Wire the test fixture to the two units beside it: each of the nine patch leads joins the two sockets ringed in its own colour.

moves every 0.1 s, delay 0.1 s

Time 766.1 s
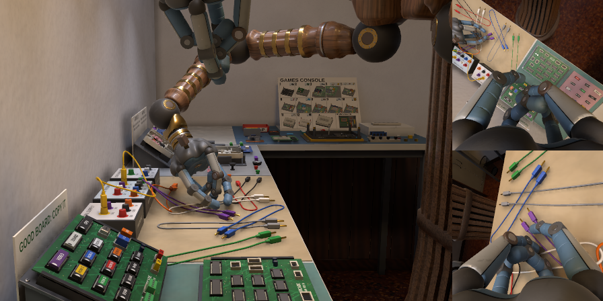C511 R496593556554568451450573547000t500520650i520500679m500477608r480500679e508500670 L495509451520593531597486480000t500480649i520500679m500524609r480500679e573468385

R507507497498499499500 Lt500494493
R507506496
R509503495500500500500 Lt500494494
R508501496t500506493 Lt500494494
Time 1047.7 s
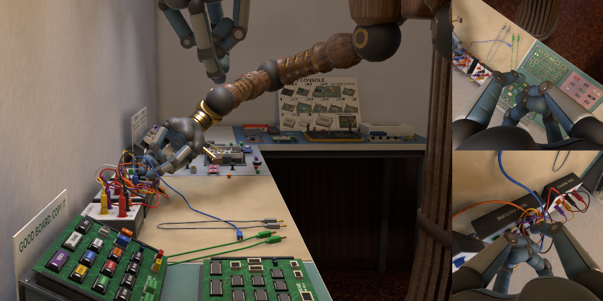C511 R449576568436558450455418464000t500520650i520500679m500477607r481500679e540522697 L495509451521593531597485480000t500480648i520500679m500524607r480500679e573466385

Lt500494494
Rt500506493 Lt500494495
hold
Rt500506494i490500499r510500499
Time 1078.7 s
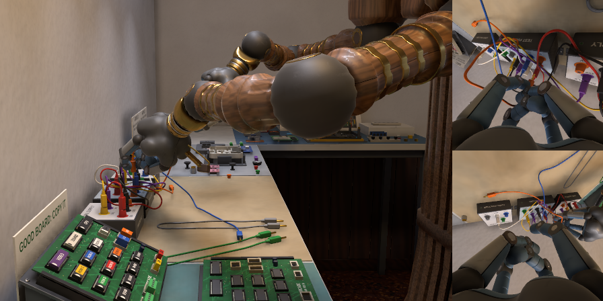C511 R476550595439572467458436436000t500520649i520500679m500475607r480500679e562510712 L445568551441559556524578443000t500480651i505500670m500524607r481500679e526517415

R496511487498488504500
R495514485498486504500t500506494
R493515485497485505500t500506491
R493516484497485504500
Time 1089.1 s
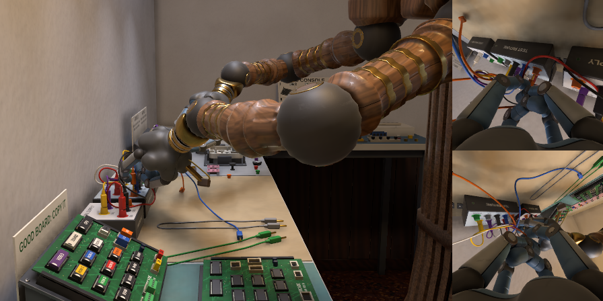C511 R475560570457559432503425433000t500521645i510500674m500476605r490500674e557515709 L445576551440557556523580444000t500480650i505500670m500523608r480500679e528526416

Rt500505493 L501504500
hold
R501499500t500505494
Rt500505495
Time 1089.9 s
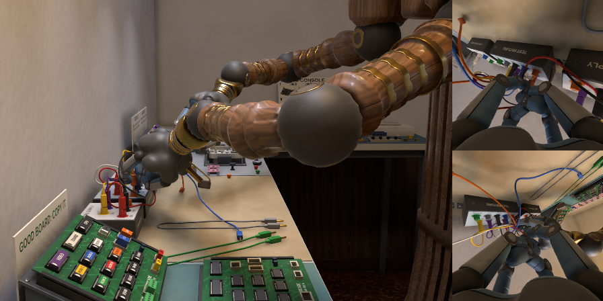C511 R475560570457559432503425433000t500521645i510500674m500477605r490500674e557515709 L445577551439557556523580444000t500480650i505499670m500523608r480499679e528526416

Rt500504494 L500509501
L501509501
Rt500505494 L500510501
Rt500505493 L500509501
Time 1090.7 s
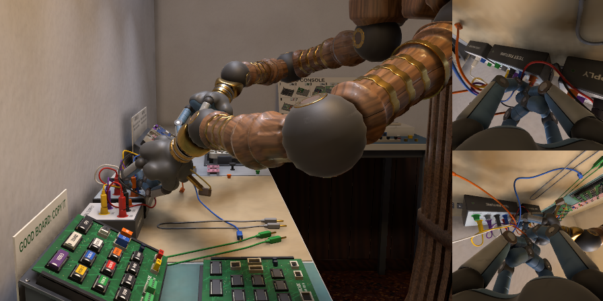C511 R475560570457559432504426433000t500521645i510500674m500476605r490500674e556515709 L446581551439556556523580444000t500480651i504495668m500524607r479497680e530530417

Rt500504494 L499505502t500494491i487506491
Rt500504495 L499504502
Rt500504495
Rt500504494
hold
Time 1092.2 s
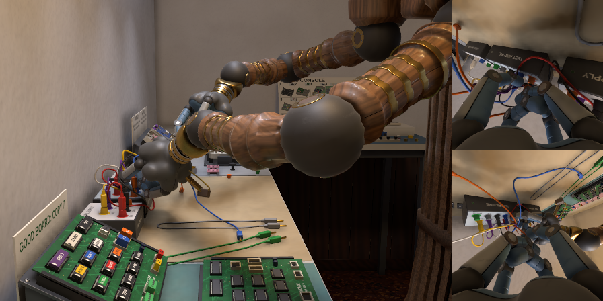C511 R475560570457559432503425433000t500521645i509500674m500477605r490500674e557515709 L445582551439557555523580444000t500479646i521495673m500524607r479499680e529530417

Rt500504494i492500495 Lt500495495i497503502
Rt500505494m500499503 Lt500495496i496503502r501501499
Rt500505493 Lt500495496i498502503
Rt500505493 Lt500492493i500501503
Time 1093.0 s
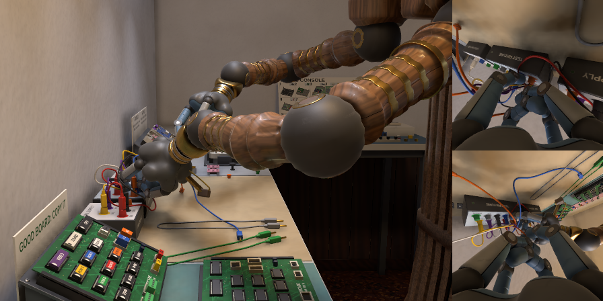C511 R475560570457559432503425433000t500521646i509500674m500476605r490500674e557515709 L445582551439557555523580444000t500478647i519500678m500523607r478499680e529530417

Rt500504495 L501494502498502497500
Rt500504495 L500488502496503495500m500502506
Rt500504494 L499486502494505493500
L498488501492507490500
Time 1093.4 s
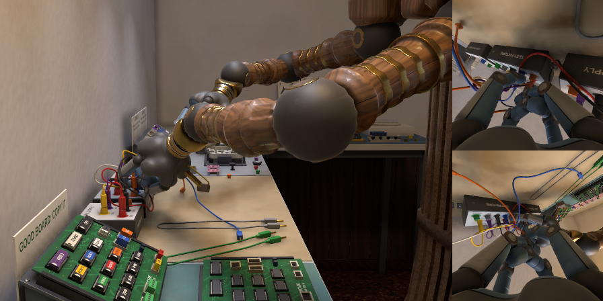C511 R475560570457559432503425433000t500521646i509500674m500476605r490500674e557515709 L445579551444562555525576440000t500478646i519500679m500524606r478500679e523516418

Rt500505494 L498489500491507488500t500489484e473422519
Rt500505493 L497489500491507488500
L497490500490507488500
Rt500505494 L497491500490506487500
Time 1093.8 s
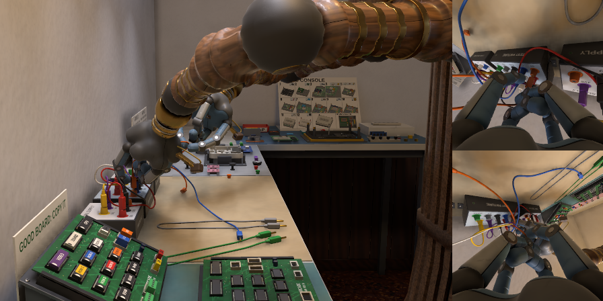C511 R475560570457559432503425433000t500521645i509500674m500476604r490500674e557515709 L444576551461577550530562428000t500478647i519500679m500524606r480500679e514487427

Rt500505495 L497491501492505488500
Rt500505494 L497491501493504489500
Rt500504494 L497492501494504491500e489495521
Rt500504495 L498493501495503493500
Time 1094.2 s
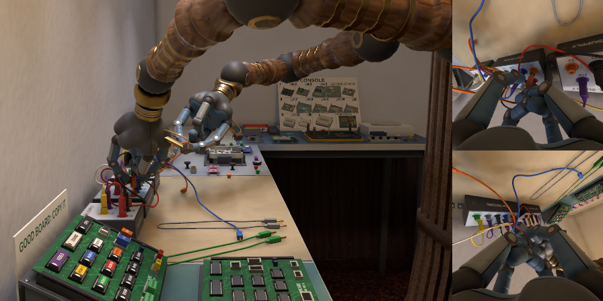C511 R475560570457559432503425433000t500521645i509500674m500477605r490500674e557515709 L444574551478588542534547419000t500479648i519500679m500524606r480500679e509480436

Rt500504495 L498494501497501496500
Rt500504494 L499494501
Lm500502506
Rt500505494
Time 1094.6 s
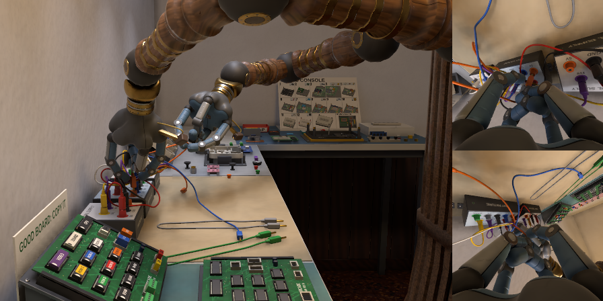C511 R475560570457559432503425433000t500521645i509500674m500476605r490500674e557515709 L444574551484591539535542416000t500479649i519500679m500523607r480500679e508480438

Rt500505493 Li490500499r510500499
Rt500505494 Li480500488r520500488
Rt500505494 Li480500488r520500488
Rt500505495 Li480500487r520500487
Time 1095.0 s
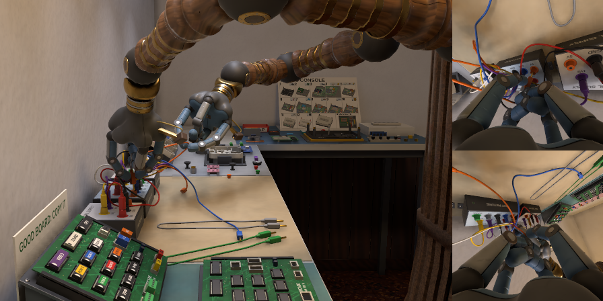C511 R475560570457559432503425433000t500521646i509500674m500476604r490500674e557515709 L443573552483591539535542416000t500478646i512500676m500524606r485500677e508479439

Rt500505494 Li481500487r520500487
Rt500504494 Li481500487
Rt500504495 Lr520500487
Rt500504495 Lm500502506
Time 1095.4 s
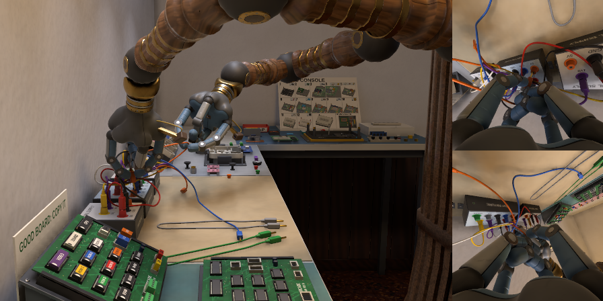C511 R475560570457559432503425433000t500521645i509500674m500477605r490500674e557515709 L443573551483591539535542416000t500478646i511500675m500523606r485500677e508479439

Rt500504494
Rt500504494
Rt500505494
Rt500505493
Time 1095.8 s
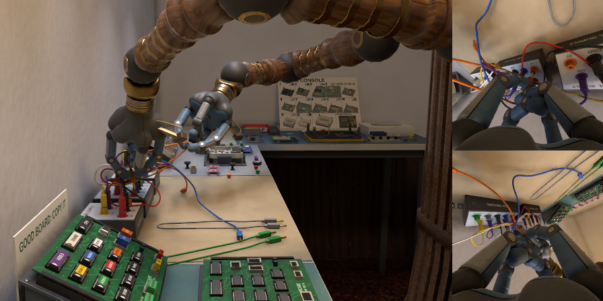C511 R475560570457559432503425433000t500521645i509500674m500476604r490500674e557515709 L443573551483591539535542416000t500478645i510501674m500523606r484499677e508479439

Rt500505493
Rt500505494 L501500499
Rt500505495 L501506498
Rt500505494 L501512498
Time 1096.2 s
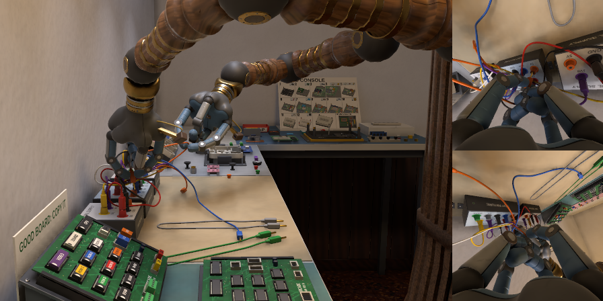C511 R475560570457559432503425433000t500521646i509500674m500476605r490500674e557515709 L443574551483591539535542416000t500477645i510501674m500523605r484498677e508480439

Rt500504494 L502516497
Rt500504495 L503520497
Rt500504495 L502517497e498511502
Rt500504494 L503516497e498510502
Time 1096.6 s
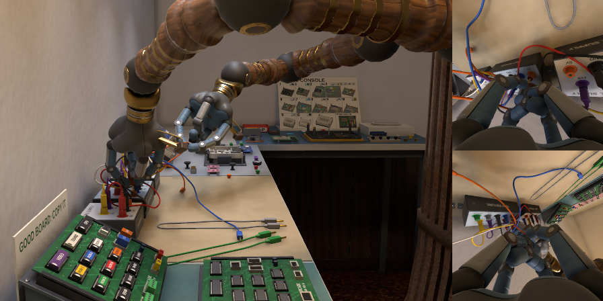C511 R475560570457559432503425433000t500521646i509500674m500476605r490500674e557515709 L443579551483590539535543417000t500478645i508495672m500523606r483495677e508483438

Rt500504494 L502518497e497511504
Rt500505494 L501517498e498509503
Rt500505493 L501514497m500502506
Rt500505493 L501511498m500502506
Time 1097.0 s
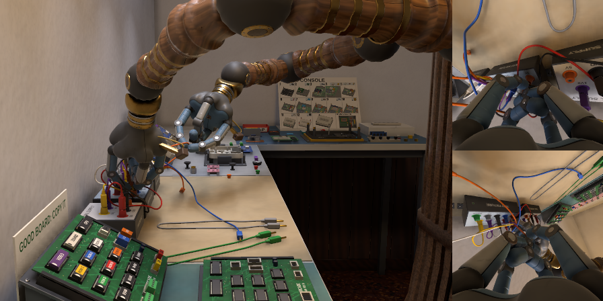C511 R475560570457559432503425433000t500521646i509500674m500476604r490500674e556515709 L444581550482590540535543417000t500476641i508498672m500523604r484495677e508484438

Rt500505494 L501501499m500502506
Rt500505495 L501491500
Rt500505494 L501484501
Rt500504494 L501480501i485498490r519502488e500491502
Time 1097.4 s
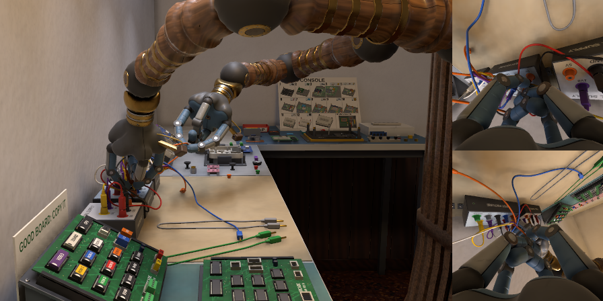C511 R475560570457559432503425433000t500521646i509500674m500477605r490500674e557515709 L443578551483591539535542416000t500477643i508504673m500523605r486499676e508483438

Rt500504495 L502487501i485494489r517500489e499494503
Rt500504495 Li489498492r513501491
Rt500504494 Lr514502491
Rt500504494 Lm500502506
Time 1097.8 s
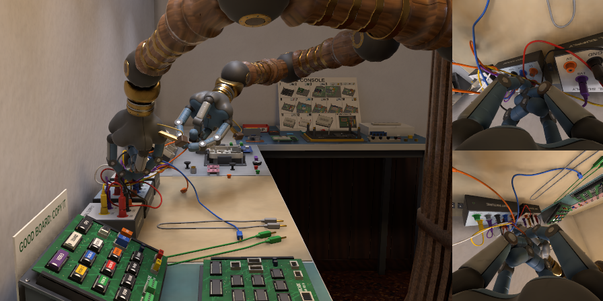C511 R475560570457559432503425433000t500521645i509500674m500476605r490500674e557515709 L443575551483591539535542416000t500477645i504501670m500523604r491497673e508480439

Rt500505494 L501499499
Rt500505493
Rt500505494 Lt500497496i509499507r491502505
Li516499509r489502505
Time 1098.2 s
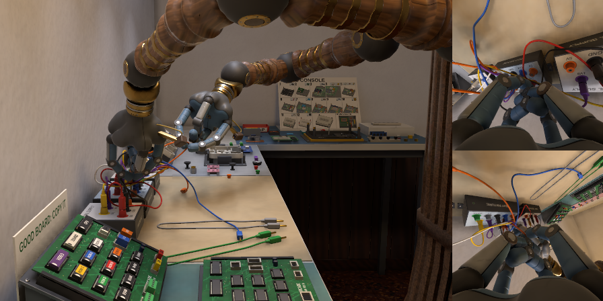C511 R475560570457559432503425433000t500521645i509500674m500476604r490500674e557515709 L443575551484591539535542416000t500477645i505501671m500523605r490498674e508480439

Rt500505495 Lt500496496m500502506
Rt500505494 Lt500495496i510499504m500502507
Rt500504494 Lt500495496
Rt500504495 Lt500495495
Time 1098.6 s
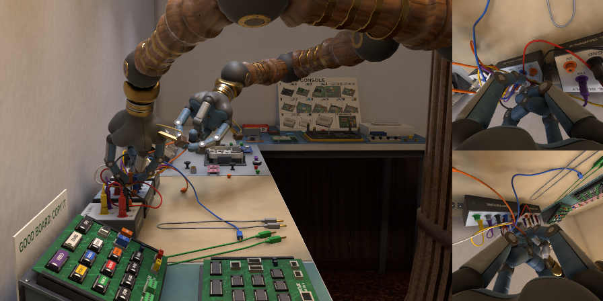C511 R475560570457559432503425433000t500521645i509500674m500477605r490500674e557515709 L443575551484591539535542416000t500480649i519500679m500524606r480500678e508480439

Rt500504495 Lm500501508
Rt500504494 Lt500494492m500502507
Rt500504494 Lt500494492
hold
Rt500505493
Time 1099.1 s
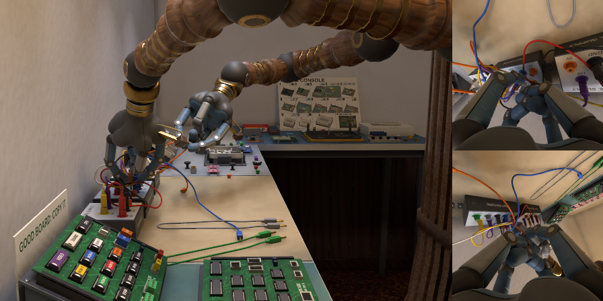C511 R475560570457559432503425433000t500521645i509500674m500476604r490500674e557515709 L443575551484591539535542416000t500479648i520500679m500524606r480500679e508480439

hold
Rt500505494 Lt500495494
Rt500505495 L501497498t500495495
R501499498499500500500 L503489494501500500500t500495495
R501499497498500500500t500504494 L506480489
R501500496497500500500t500504495 L511473479503500501500t500494494e515490476
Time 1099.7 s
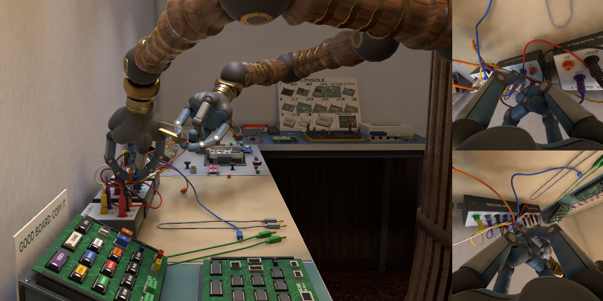C511 R475560570457558431503424435000t500521646i509500674m500477605r490500674e557516709 L444571549483590539535543417000t500480649i520500679m500524606r480500679e510479436

R500500496496500500500 L515470471505500502500t500494492e524488464
R500500496496500500500t500504494 L521473463506500502500t500494491e530492458
R499500496496500500500t500504494 L525477460506501502500t500494492e536498453
R499500496497500500500 L527481459506501502500e539503454
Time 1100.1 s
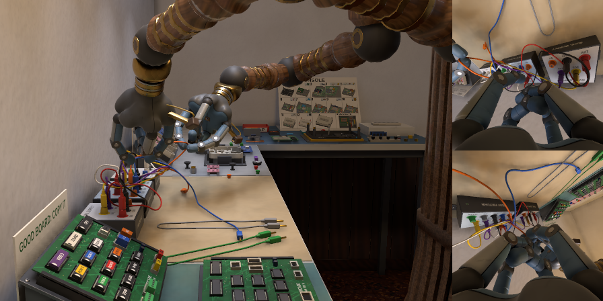C511 R474560568457554427503421439000t500521645i509500674m500476604r490500674e558519709 L452559534480586546533550420000t500479647i520500679m500524606r480500679e523473417

R500501497497500500500t500505493 L526484461506500502500e541506456
R501500498497500500500t500505494 L523488468505500502500t500494494e535507466
R501500498 L518491476504501501500t500495495e527508475
Rt500505495 L510495487t500495495
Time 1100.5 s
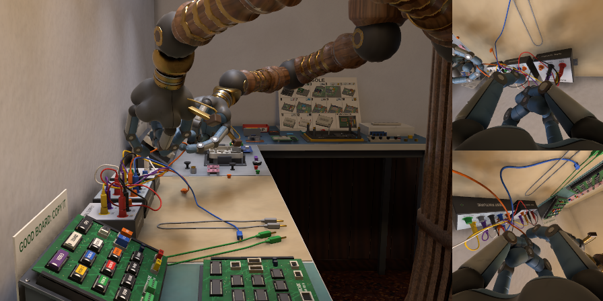C511 R474561567457551425503418442000t500521646i509500674m500476604r490500674e559521708 L461553521477582552532557424000t500480649i520500679m500525606r480500679e537474404

Rt500505494 Lt500495495
Rt500504494
Rt500504495 Lt500494492
Rt500504495 Lt500494491
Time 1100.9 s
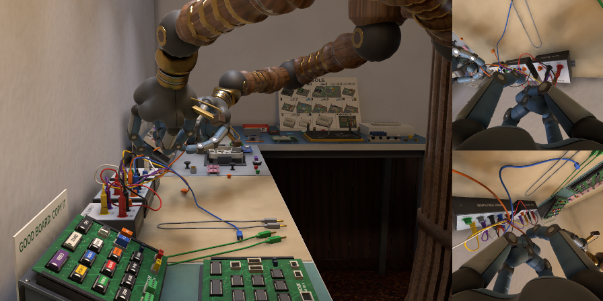C511 R474561567457551425503418442000t500521645i509500674m500476605r490500674e559521708 L462553519478582553531558425000t500480649i520500679m500524606r480500679e541475400

Rt500504494
Rt500504494 L502500500
R501499500 L502500500t500494494
Rt500505493
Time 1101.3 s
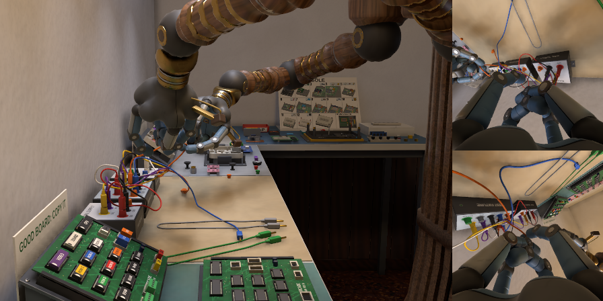C511 R474561567457551425503418442000t500521645i509500674m500476604r490500674e559521708 L463553519478582553531557424000t500480647i520500679m500525606r480500679e541475400

Rt500505494 Lt500495495
Lt500495495
Rt500505495 Lt500495495
Rt500505494
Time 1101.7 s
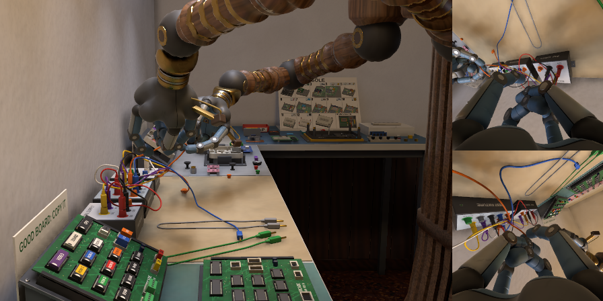C511 R474561567457551425503418442000t500521645i509500674m500476604r490500674e559521708 L463553519478582553531557424000t500480649i520500679m500525606r480500679e541475400

Rt500504494i503500502r499500501 Lt500494492
Rt500504495r499500502 Lt500494491
Rt500504495 Lt500494492
Rt500504495i502500502r499500502
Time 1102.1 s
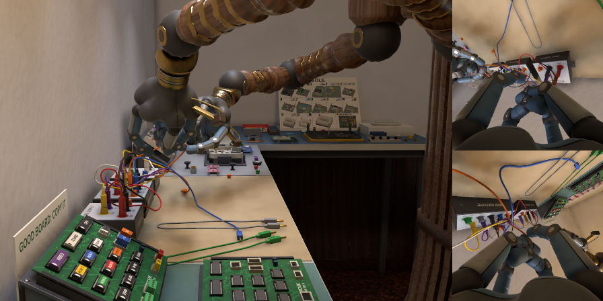C511 R474561567457551425503418442000t500521645i511500675m500476605r489500676e559521708 L463553519478582553531557424000t500480647i520500679m500524606r480500679e541475400

Rr498500502
Lt500494494
Rt500505493i502500501r497500502 Lt500495495
Ri502500502 Lt500495495
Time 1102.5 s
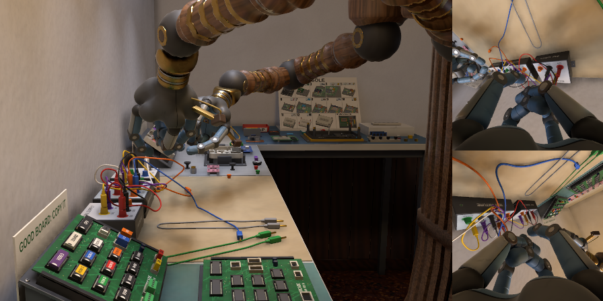C511 R474561567457551425503418442000t500521646i513500677m500476604r487500677e559521708 L463553519478582553531557424000t500480648i520500679m500525606r480500679e541475400

Rt500505494 Lt500495495
Rt500505495
Rt500505494 Lt500494492
Rt500504494 Lt500494491
Rt500504495m500499503
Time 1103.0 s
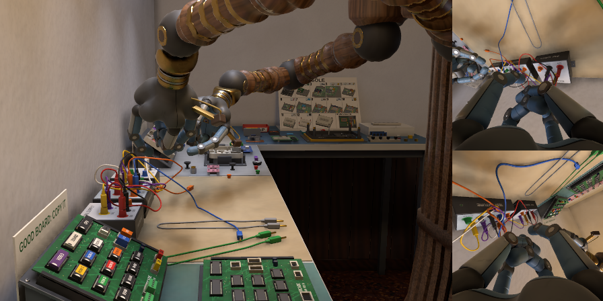C511 R474561567457551425503418442000t500521645i515500679m500477605r485500679e559521708 L463553519478582553531557424000t500480648i520500679m500524606r480500679e541475400

R500499499501501500500t500504495 Lt500494493
R498497499504503499500t500504494
R497496500507506497500t500504494 Lt500494494
R495495499509508495500 Lt500495495
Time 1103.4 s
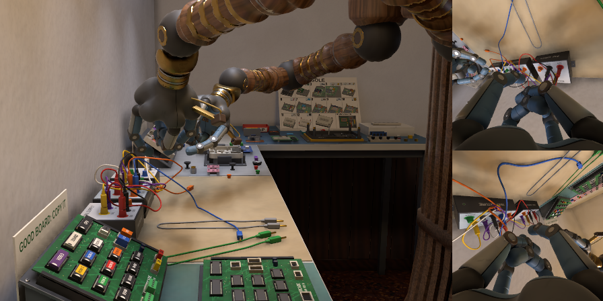C511 R473560567455556430499422438000t500521645i515500679m500476604r485500679e556522707 L463553519478582553531557424000t500480648i520500679m500525606r480500679e541475400

R492494499511509494500t500505493 Lt500495495
R490495499512509493500 Lt500495495
R490495499511510492500t500505494e460472482
R490496499510511491500t500505495 Lt500494492
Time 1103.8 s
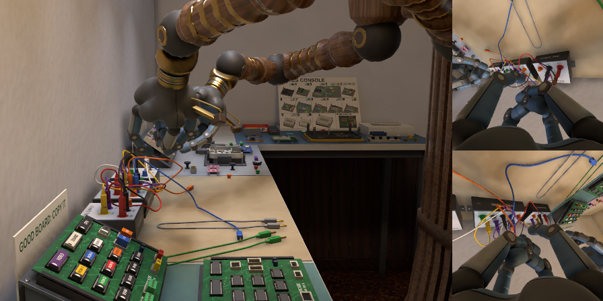C511 R468559568454571447481434427000t500521645i515500679m500476604r485500679e541513701 L463553519478582553532557424000t500480649i520500679m500524606r480500679e541475400

R490496498509511490500 Lt500494491
R489497498509510489500t500504494
R488498499508510489500t500504495 Lt500494493
R488499499507511489500
